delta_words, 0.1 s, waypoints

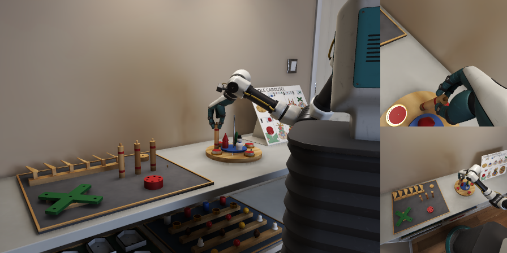R 114 258 1281, 1 100 -1, -71 1 71, 12, tips 15 34 124, 24 59 126, 6 62 125, -10 41 57, -22 41 52. Base. Camera 1205, 0 20 98, 100 0 0

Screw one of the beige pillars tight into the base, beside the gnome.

R left 1 near 1 cw 29 tipright 1 close 12t501509497i499494498m500495498r500500500l500500500 B500501500
